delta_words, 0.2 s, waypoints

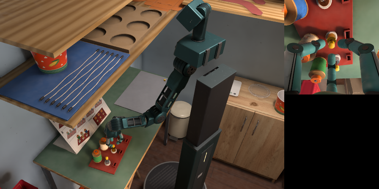R -165 1250 971, -1 100 0, 50 0 -86, 31, tips 0 -24 152, 20 12 152, -21 12 152. Base. Camera 2223, 1 66 75, 100 -1 0

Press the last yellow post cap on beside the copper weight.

R right 15 up 23 away 36 tipaway 0 open 8t500496500i504502500m496502500 B500500499
